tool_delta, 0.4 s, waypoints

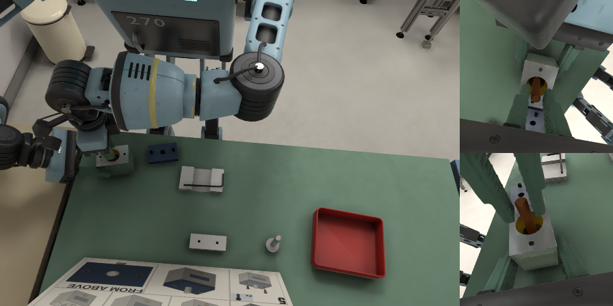R -259 709 336, 81 57 14, 17 0 -99, 48. L -237 651 341, 2 100 -2, -16 2 99, 19. Base. Camera 740, 5 89 46, 100 -5 0

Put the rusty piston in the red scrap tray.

R500500500500500500490 L500500494500500500481
